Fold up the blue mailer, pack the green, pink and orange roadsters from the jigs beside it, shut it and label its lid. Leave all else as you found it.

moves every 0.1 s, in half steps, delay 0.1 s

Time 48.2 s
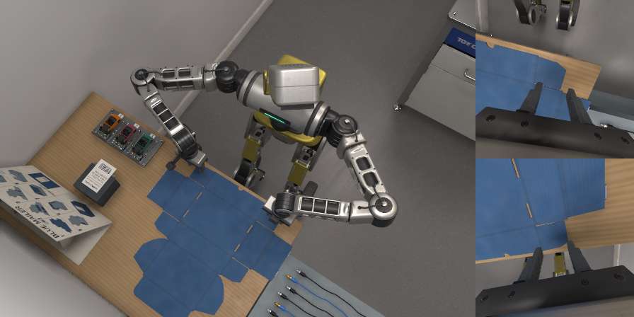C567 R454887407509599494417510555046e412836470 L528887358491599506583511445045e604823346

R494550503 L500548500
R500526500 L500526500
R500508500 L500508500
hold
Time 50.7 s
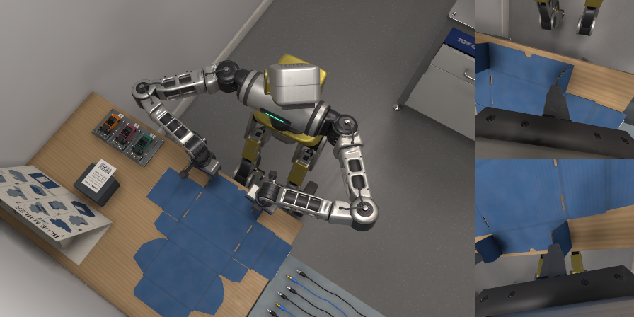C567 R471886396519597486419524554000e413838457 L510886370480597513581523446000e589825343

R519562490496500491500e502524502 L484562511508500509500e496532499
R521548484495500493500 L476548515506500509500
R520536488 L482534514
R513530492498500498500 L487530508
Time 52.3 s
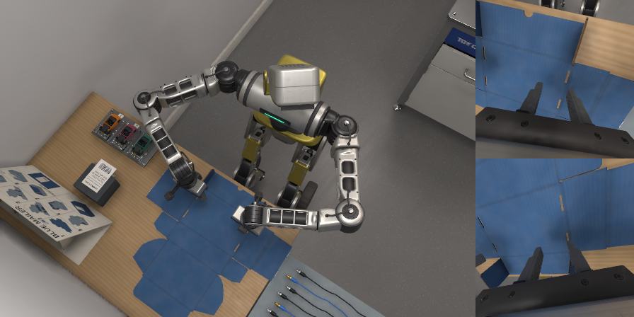C567 R451888376515598491418518554045e416838448 L499888344486598510582517445045e579827343

R366526456506500511500 L508528360492500491500
R373526454504500509500 L507528364494500491500
R403526451 L494526391495500495500
R438526453501500504500 L480524424
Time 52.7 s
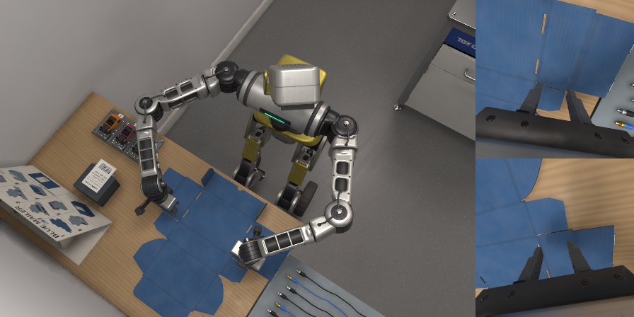C567 R428893368510599494417511555045e417838444 L500893319492599507583511445045e573829343

R470516469 L482516461
hold
L498502498
hold
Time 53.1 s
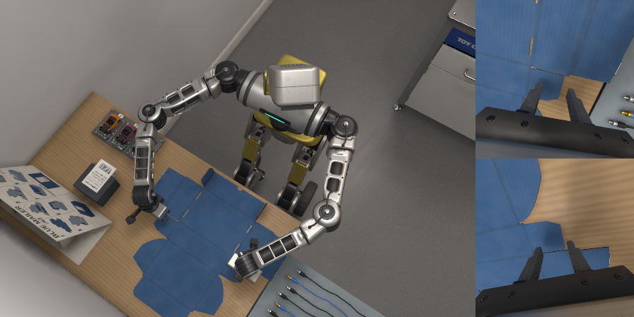C567 R423895362509599494417510555045e421839437 L498895312491599506583511445045e564832345

hold
hold
hold
R500522498 L498520500
R499542496 L494540501
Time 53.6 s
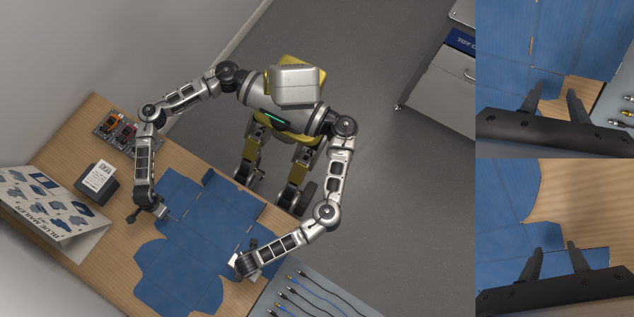C567 R423895362509599494417510555045e420839437 L498896312491599506583510445045e564832345

R499542496 L496542501
R501528496 L496528501
R511514492 L489514508
R518504488 L480504514
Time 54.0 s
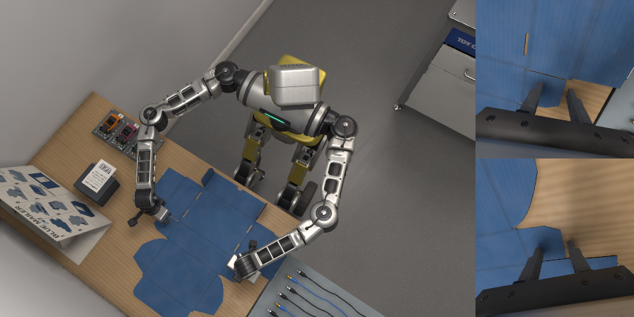C567 R422903361509599494417510555046e421843436 L497903312491599506583510445045e563836345

R522494486 L480494514
R515482491 L486482511
R518464488 L482464514
R524452485497498496493 L477454517503500504493
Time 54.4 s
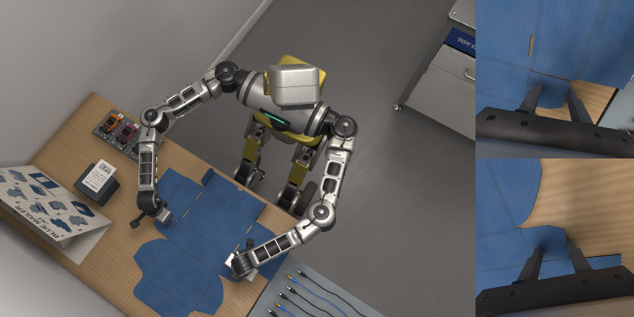C567 R424901360507600495417508556048e422841435 L495900313493600505583508445047e561834346

R531450480 L470452522
R538454477497498494486 L462454527503502504483
R544464473495498493500 L455464531505502505500
R549480468494498491483 L451480534508502509482
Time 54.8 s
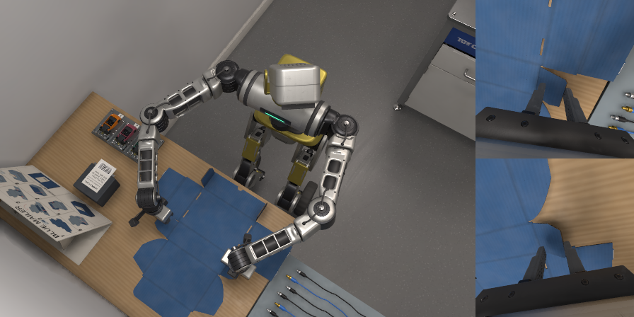C567 R428889358507600495417508556032e423836432 L491889316493600504583508445033e558829347

R549492468493498487500 L453494533508502513500
R547508471495498485484 L455510531510502512484
R542522474493500483500 L456522528513500514500
R536532477491500483500 L464534525513500516500
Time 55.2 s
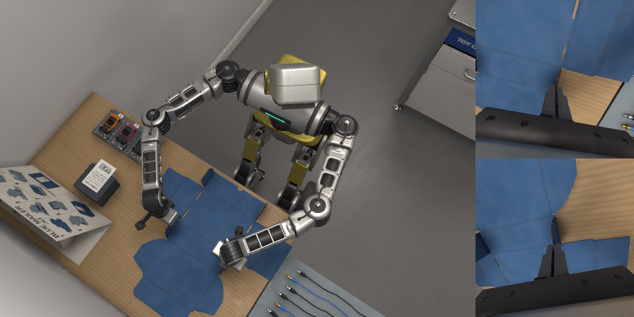C567 R436884352513599491418516554000e425836429 L483884321487599508582516445000e555828348

R529542482491500483500 L471544520511500516500
R524552485493500485500 L478552514510500512500
R520556486493500487500 L480554512508500511500
R524548485494500491500 L474546515506500509500
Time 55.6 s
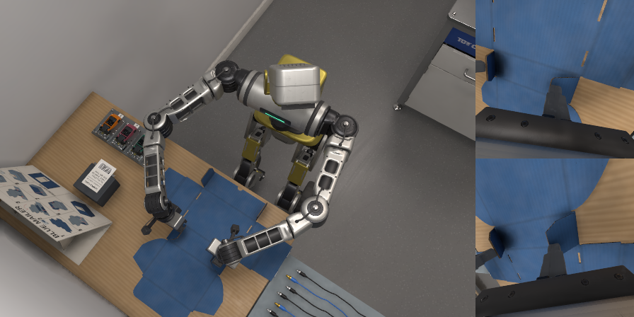C567 R443892348526595483421530553000e426843429 L476892326475595517579530447000e555836348

R520536488 L480538514
R513530492 L488530510
R506518497 L494518503
R502506500
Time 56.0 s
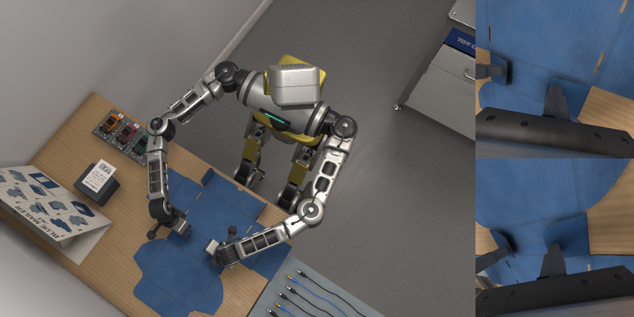C567 R447899346528594481422534552000e428846428 L473899328472594519578534448000e553840349

L500500500
hold
hold
R491464506503500504500 L509464494497500496500
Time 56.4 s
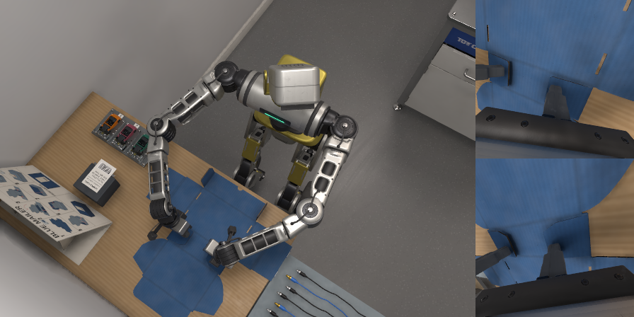C567 R447900345528594481422534552000e428846428 L472900329472594519578534448000e552840349

R487430517506500509530e488452502 L521430494494500491530
R504430544507500513500 L539432521492500487500
R528458572508500513540 L555458555492500487539e563450478
R528482594508500511516 L577480563494500489500
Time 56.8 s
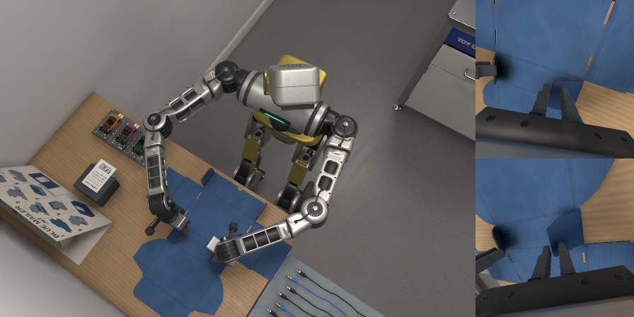C567 R446889350523596484420528553029e425839430 L477890330477596515580527447030e556833347

R512494610508500511500 L597494553493500487500
R475510615510500512500 L618510521493500485500
R435520612510500512500 L629520484493500485500
R411528602508500509500 L628528456494500489500
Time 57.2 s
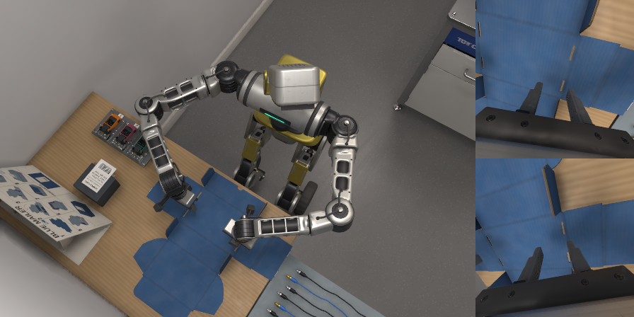C567 R448887372514599490418517555045e417837445 L496887340486599509582517445045e575826343

R401530590505500505500 L620530443497500493500
R399530578 L611530439e587508510
R401530567502500502500 L604530436
R431522545 L569520455
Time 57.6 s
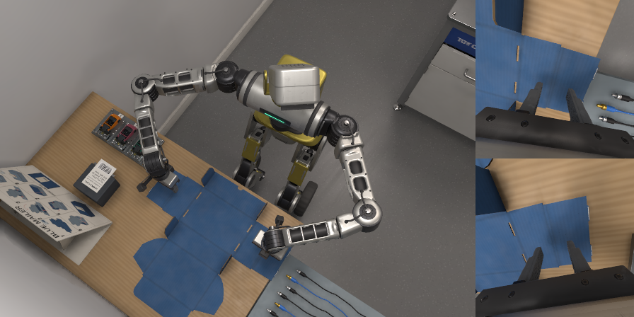C567 R428893391509599493417511555045e412838466 L522893329491599506583511445045e596828344

R471508520 L529510480
hold
hold
hold
